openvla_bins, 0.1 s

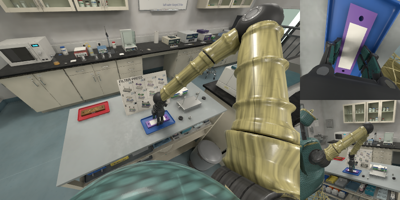R 61 157 788, 0 72 69, 41 63 -66, 55. Base. Head -14 44. Camera 686, 0 -72 -69

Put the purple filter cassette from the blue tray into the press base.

128 124 124 128 128 128 104 128 128 128 128 128
